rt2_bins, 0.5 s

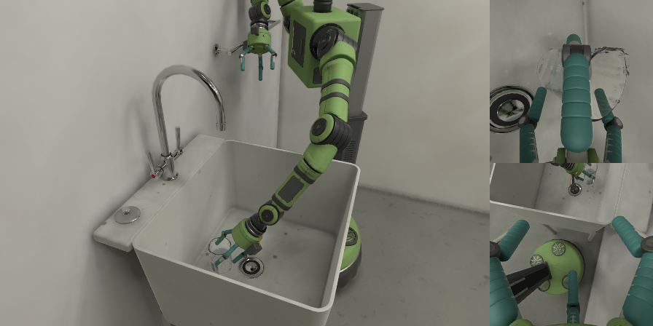R 289 89 1086, 14 67 -73, 96 10 27, 102. L 472 479 636, 65 -5 -76, 76 -6 65, 81. Camera 498 1186 1465, -12 -82 -56, -99 15 -1

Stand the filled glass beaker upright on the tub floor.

0 128 128 128 128 128 128 0 133 134 104 128 128 132 152
